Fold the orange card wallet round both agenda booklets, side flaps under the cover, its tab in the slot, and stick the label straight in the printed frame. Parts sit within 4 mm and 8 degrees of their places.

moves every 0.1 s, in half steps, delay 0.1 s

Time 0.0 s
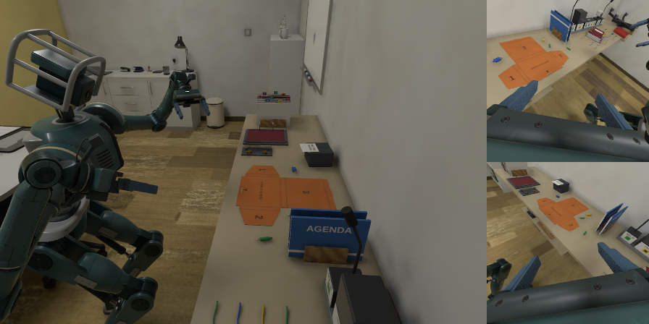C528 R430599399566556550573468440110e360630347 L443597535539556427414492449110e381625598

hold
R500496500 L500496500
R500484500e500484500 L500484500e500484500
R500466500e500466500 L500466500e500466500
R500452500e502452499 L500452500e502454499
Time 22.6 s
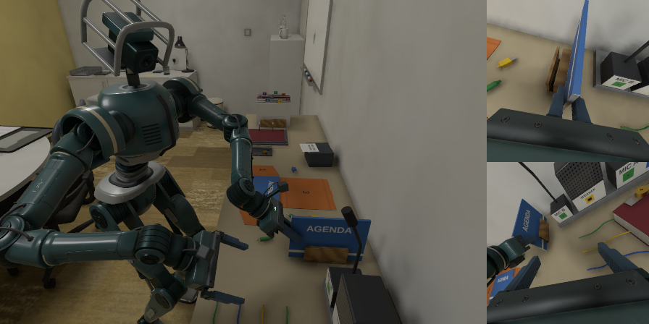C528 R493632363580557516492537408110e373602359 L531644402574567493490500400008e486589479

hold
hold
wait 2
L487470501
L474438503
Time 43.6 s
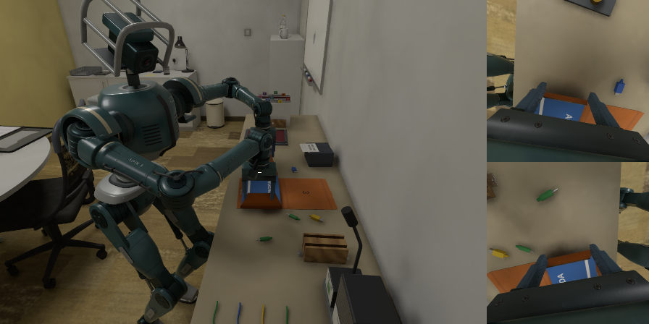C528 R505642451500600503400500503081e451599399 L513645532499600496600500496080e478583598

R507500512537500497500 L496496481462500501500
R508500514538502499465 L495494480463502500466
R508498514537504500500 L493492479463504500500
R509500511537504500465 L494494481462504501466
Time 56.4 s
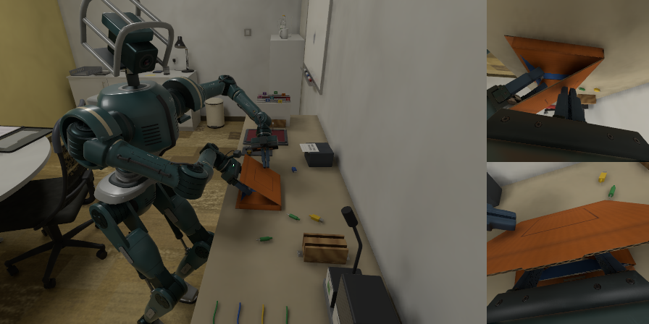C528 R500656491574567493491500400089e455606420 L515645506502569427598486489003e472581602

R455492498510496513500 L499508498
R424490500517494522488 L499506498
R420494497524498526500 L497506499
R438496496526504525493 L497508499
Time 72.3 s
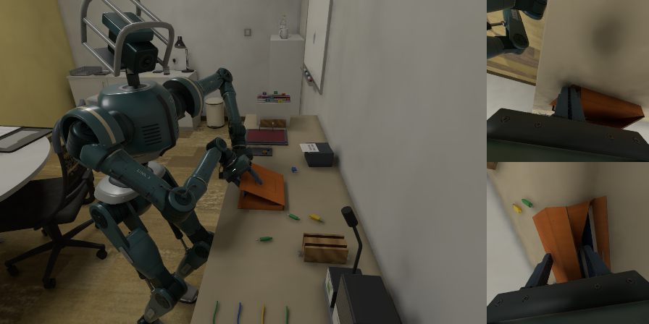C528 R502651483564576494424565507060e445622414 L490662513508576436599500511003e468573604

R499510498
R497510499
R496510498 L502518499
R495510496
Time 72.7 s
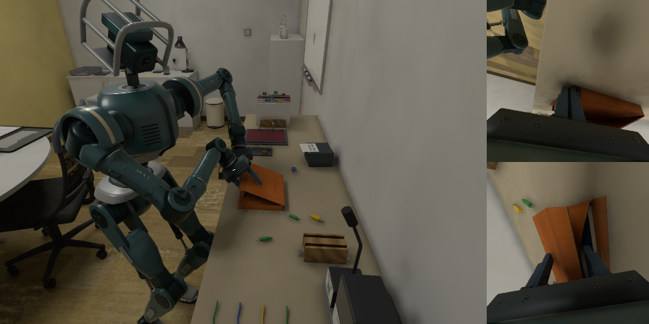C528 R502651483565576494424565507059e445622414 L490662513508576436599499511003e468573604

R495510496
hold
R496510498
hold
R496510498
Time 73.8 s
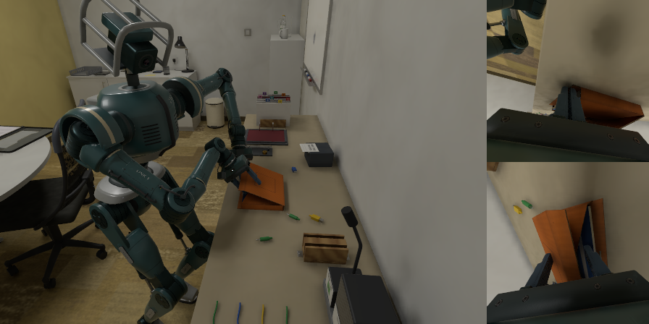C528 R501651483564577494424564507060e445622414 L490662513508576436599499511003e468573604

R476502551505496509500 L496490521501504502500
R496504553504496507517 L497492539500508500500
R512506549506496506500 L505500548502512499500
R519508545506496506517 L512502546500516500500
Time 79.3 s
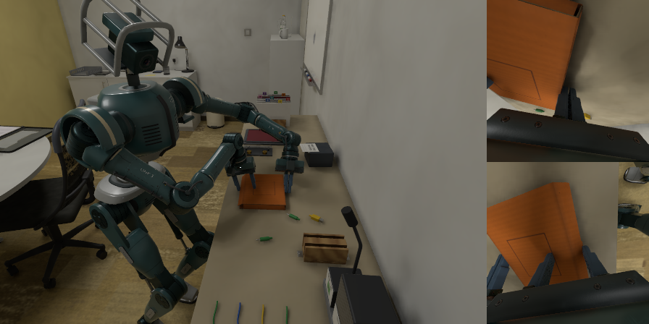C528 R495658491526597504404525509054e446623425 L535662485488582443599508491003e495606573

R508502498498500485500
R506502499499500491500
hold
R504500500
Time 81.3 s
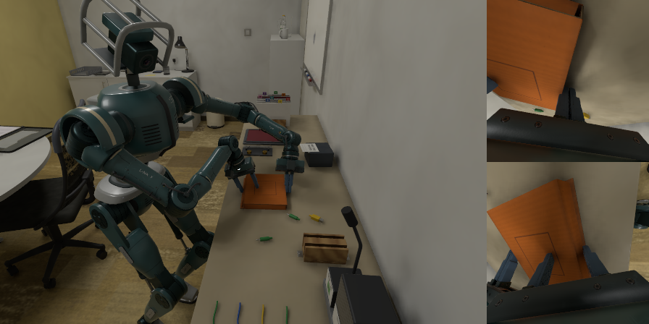C528 R499658491537593504407537508056e445624422 L536662485489582443599508491001e495606573

hold
hold
R512504498 L490502499
R514504497
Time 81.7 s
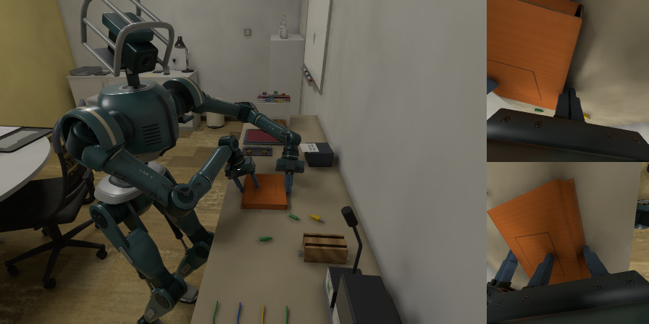C528 R499658491537593504407537508056e445624422 L536662485489582443599508491001e495606573

R516504496 L488502500
R516504496
R514502497 L487502498
R514502497 L487502498
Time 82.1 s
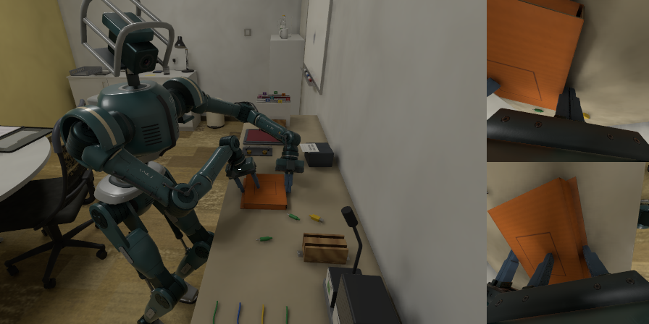C528 R499658491537593504407537508056e446624423 L536662485489582443599507492001e495606574

L486500499
hold
R512504498
hold
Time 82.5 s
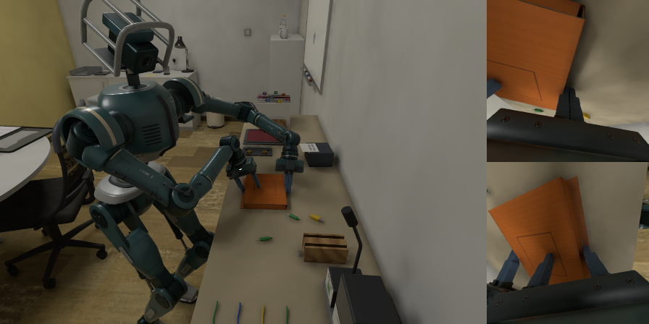C528 R500658491538593504408537508056e446624423 L535662485490582443599507492000e495606574

hold
hold
R512504498500502500500
R512506498500502504500
R512506498501502506500
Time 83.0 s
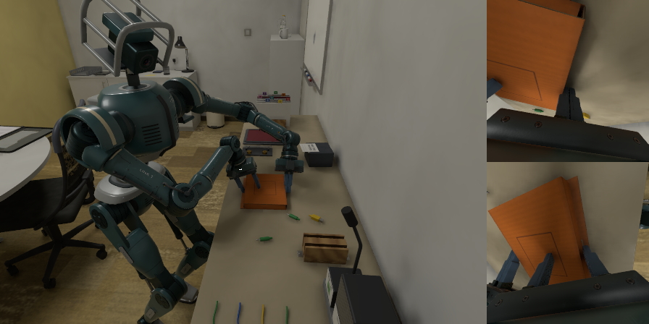C528 R500658491537593504407536508056e446624423 L535662485490582443599507492000e494606574

R511508496502500508500
hold
hold
R511510496500502500500
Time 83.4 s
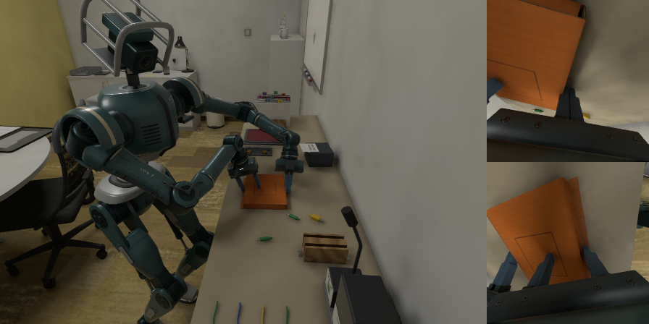C528 R500658491532595504405532508055e446623424 L535662485490582443599507492000e494606574

hold
hold
R508510498501502502504 L491500496
R503510498502502503507 L495500496
R499510498 L500500496
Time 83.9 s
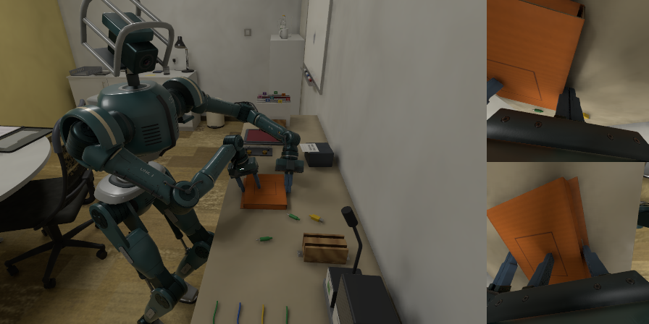C528 R500658491532595504405531509061e447623424 L535662485489582443599507492002e495606574

R495506499500500504500 L507500496
R492500498 L512500498
R493490500 L515496498
R494472501501500497500 L513482499
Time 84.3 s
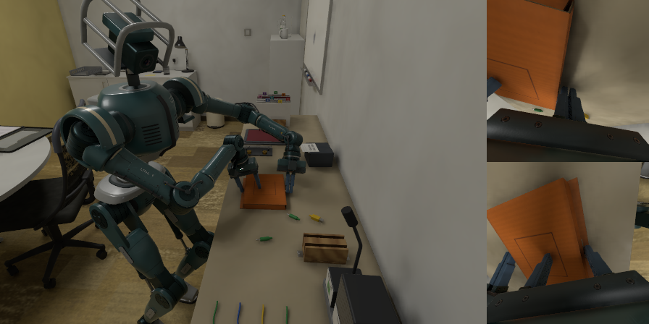C528 R499658491530595504405530509062e447623424 L538662485487582444599509490003e496606572

R497454502500500493500 L509464499
R496448500498500489500 L506456499
R497450499498500489500 L503458498
R498470501500500493500 L503474501
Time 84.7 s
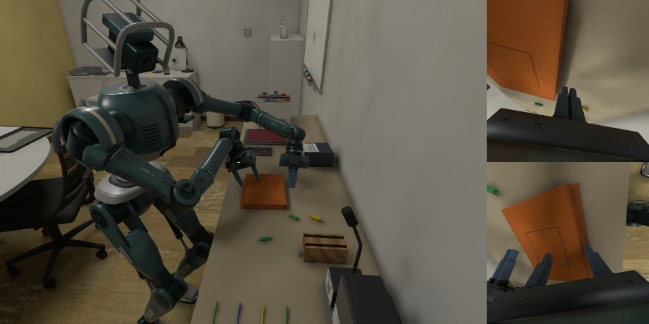C528 R498649491536593504407535508062e448621423 L539655484487582443599509490003e497605572

R500488500 L503490501
R500500500499500498500
L500500500
hold
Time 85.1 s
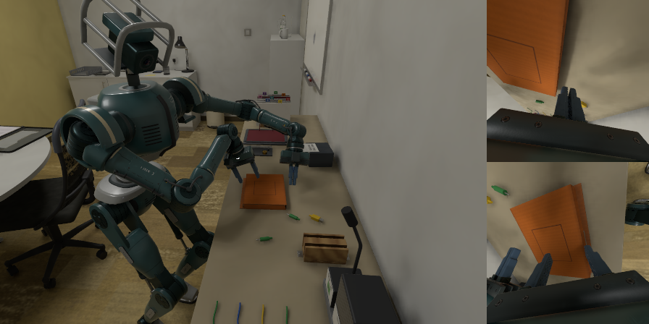C528 R498647491538592503408538509062e448620423 L539653484487582443599509490003e497603572

hold
R507478489504498502500 L502470515
R515458478510496506506 L506442534500502496505
R524458465517494509500 L514434557498508485500
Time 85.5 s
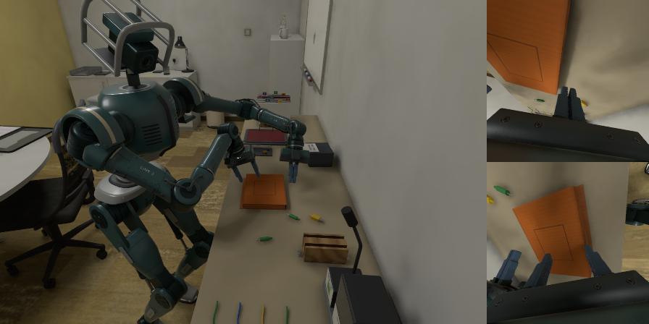C528 R499644489537593505407537508062e449619422 L540649486488582443599508491003e497602573

R533474461520492511508 L521446573498514476507
R540482457523490512500 L527456579498518469500
R539482459526490513503 L527460579497520467503
R535484461523492512500 L528462581497518467500
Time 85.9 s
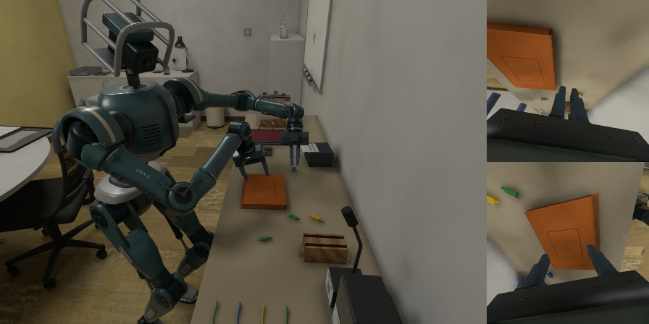C528 R506638481528593522404527507075e448618415 L544638501497582443597490480014e492595583

R529486467519494510500 L529464583497518467503
R519492480512496505500 L527468584496520465500
L527472584496520465503
L526478582497518467500
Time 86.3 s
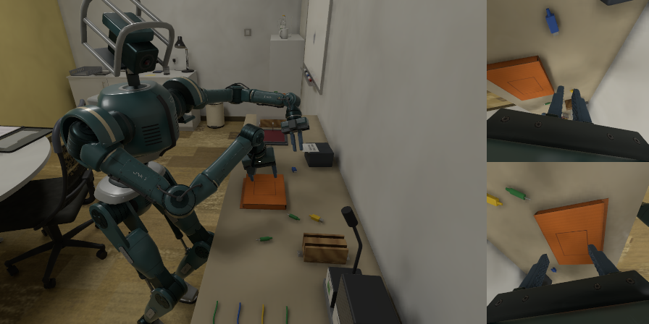C528 R511636476522592533402521506075e448617411 L550630518509580440588466468020e484589592

R500500500 L527484584497518467503
L525490585497518467500
L524494586498518464500
L524500586498520464500
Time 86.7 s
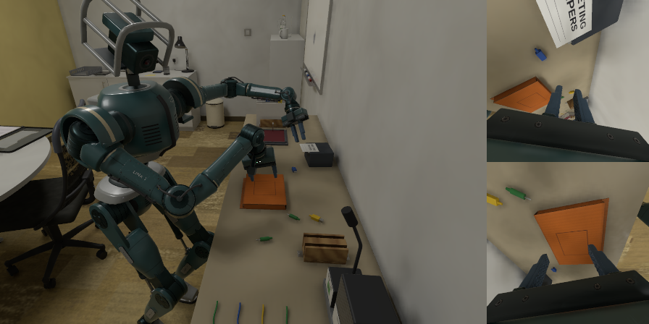C528 R511636476522592533402521506075e448617411 L556627536519575436573446458023e477583599

L522506587497520467504
L523510588497520467500
L521514589498518464500
L519514586498518464500
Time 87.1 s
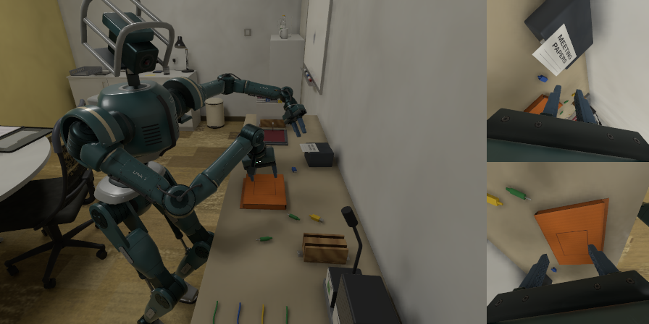C528 R511636476522592533402521506075e448617411 L561628554527567431551429451027e472579602

L520514583497518467503
L517512571497518471500
L512512558499514478500
L506506531499508487500
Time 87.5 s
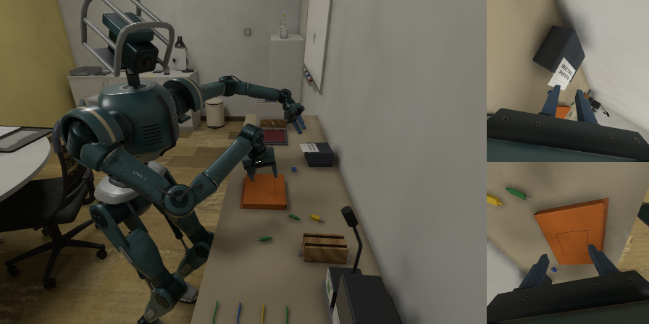C528 R511636476522592533402521506075e448617411 L564631571533559426528419448030e473581601

L504502511
L501500502502500499500
L500500500
hold
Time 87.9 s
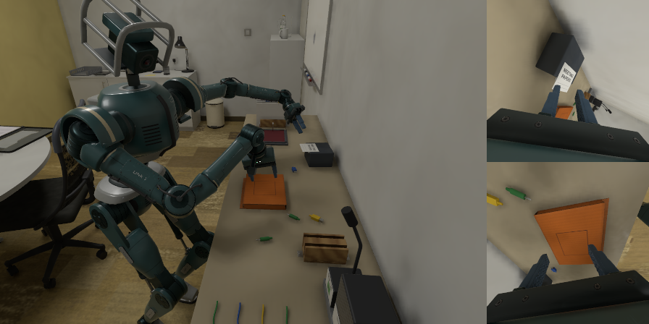C528 R511636476522592533402521506075e448617411 L565631573533557425524418448030e475584600

hold
L494514494491500496500
L490530490481500490497
L484542488472500488500
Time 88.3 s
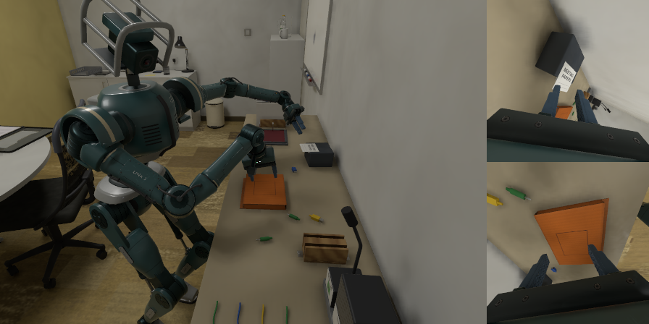C528 R511636476522592533402521506075e448617411 L564634572535552422521414453027e474584601

L482546489470500487500
L483546487469500486500
L487540485472500488496
L496528477481500490500
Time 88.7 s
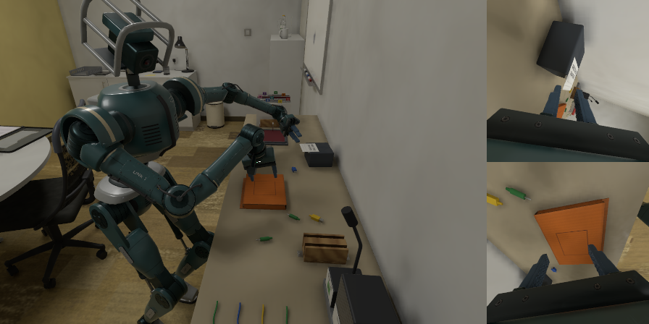C528 R511636476522592533402521506075e448617411 L560643570539530413513405472023e475592599

L507516468487500494497
L513508467493500495500
L514504471495500499500
L509502483e508500493
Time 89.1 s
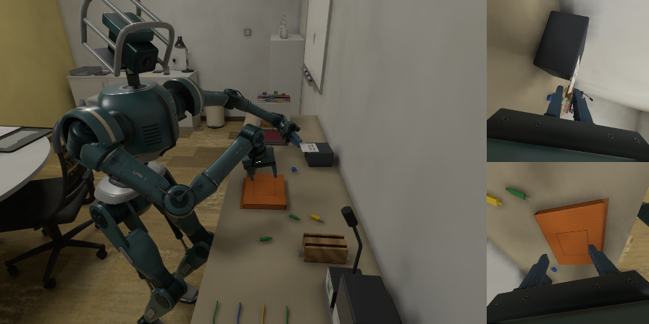C528 R511636476522592533402521506075e448617411 L562646564540523411509403479020e476596597

L505500493
hold
hold
L498500501500500500480
hold
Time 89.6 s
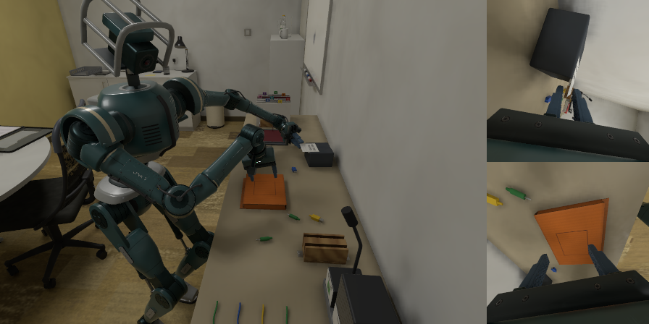C528 R511636476522592533402521506075e448617411 L563646562540523411510403479020e478596596

L500500500
hold
hold
hold
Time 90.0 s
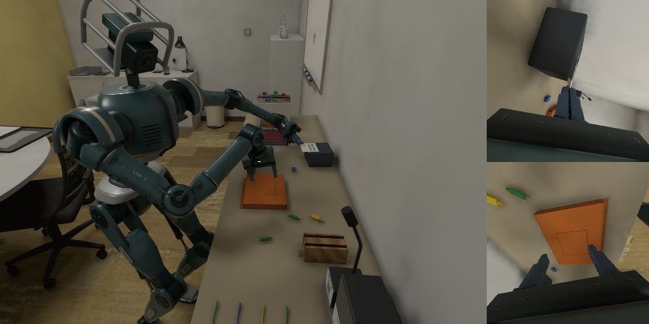C528 R511636476522592533402521506075e448617411 L563645562540521411509402480000e477596596

hold
hold
L502502499517500509500
L502492496530500515500
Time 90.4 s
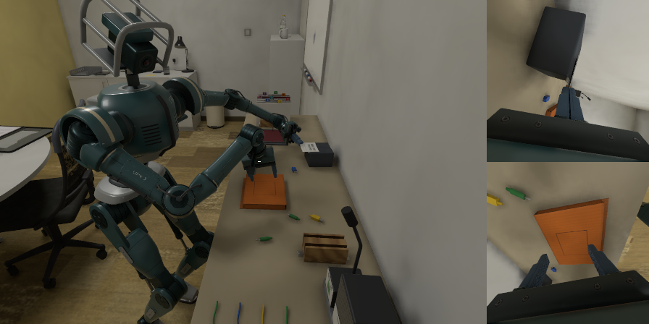C528 R511636476522592533402521506075e448617411 L563645562540521411508402481000e478596596

L503480494535498517500
L504468491531500514500
L502462492525500511500
L503458494517500506500
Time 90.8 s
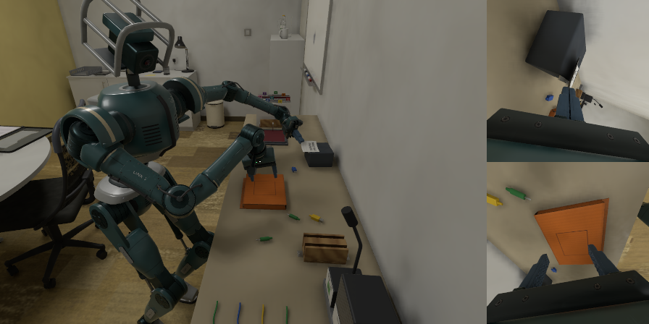C528 R511636476522592533402521506075e448617411 L563641561537543418518410461000e475586600

L503458494509500504500
L499454491
L484450477495500499500
L464450458490500494500
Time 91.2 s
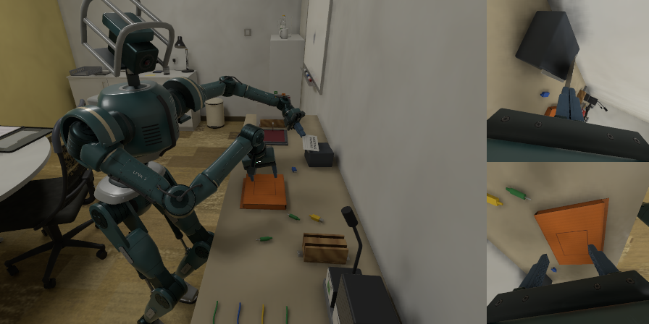C528 R511636476522592533402521506075e448617411 L564632560536551422521414454000e473581602

L445466440490500494500
L430486427492500498500
L426498420
L426504420497500499500
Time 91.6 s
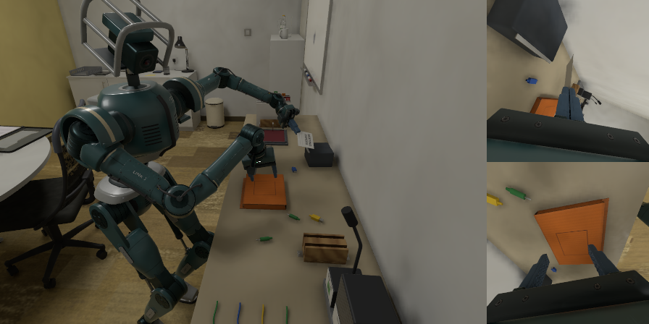C528 R511636476522592533402521506075e448617411 L553625548537545419519411459000e465570605

L425508418
L425512418
L426516420
L425522421501500502500
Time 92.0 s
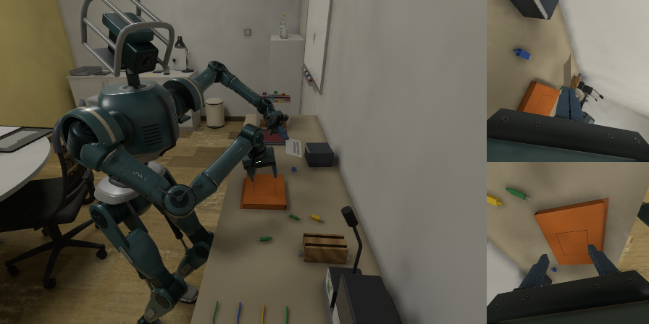C528 R511636476522592533402521506075e448617411 L538626531538544419518410460000e459564607

L426528423504500502500
L427532422
L430534422505500501500
L428536423506500503500
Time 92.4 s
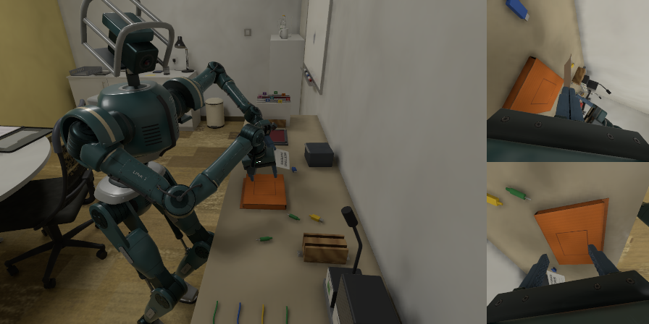C528 R511636476522592533402521506075e448617411 L522631515538546419519411459000e459567607

L430540427506502503500
L442546434506502503500
L461552453509500504500
L481558474510500506500
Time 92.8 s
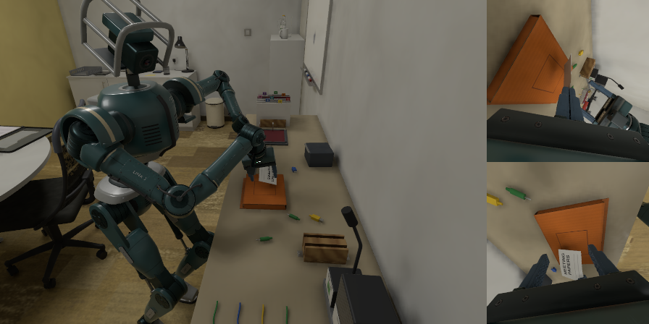C528 R511636476522592533402521506075e448617411 L508640500536550421521413455000e466577605

L496556489510500506500
L501550495509500504500
L501530497506500503500
L500512500
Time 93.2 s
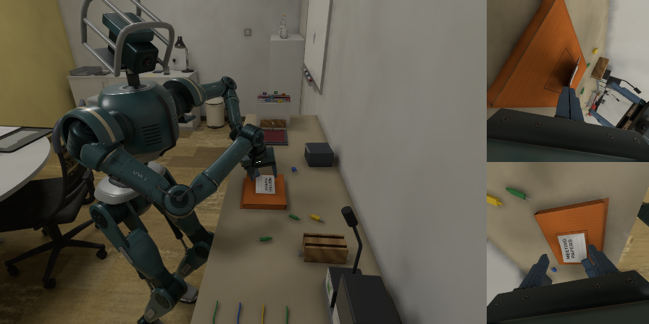C528 R511636476522592533402521506075e448617411 L506651496535556425523417449000e473583601

hold
hold
hold
R502518508502500508487 L498502501500504500500
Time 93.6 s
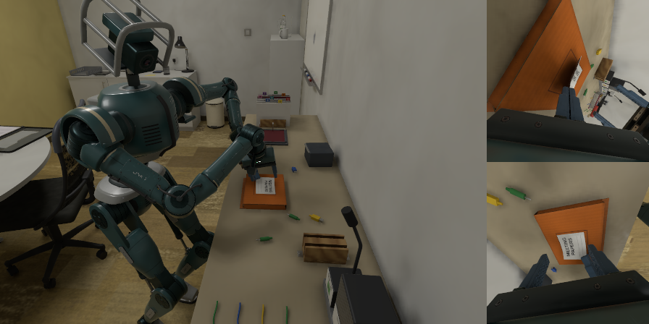C528 R511636476522592533402521506075e448617411 L506652496534558426524418448000e474584601

R503536517505498513475 L498504501500506500500
R505546520509498516500 L498504501
R504544519509500516473 L499502498500502500500
R504542519508500514500
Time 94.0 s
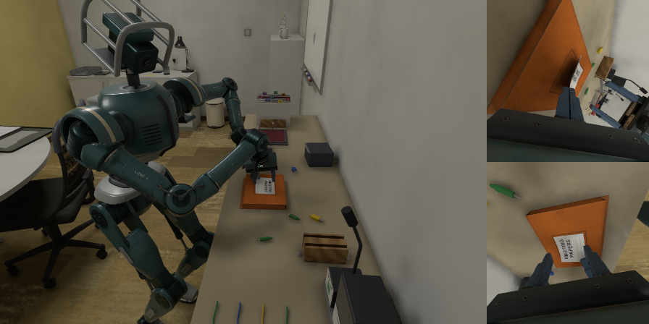C528 R512642478514592536401513506055e448618414 L506653496532558425523418447000e474584601

R504542519506500515484 L500500500
R504544519505498513500
R503542514505500509500
R501538509503500505500
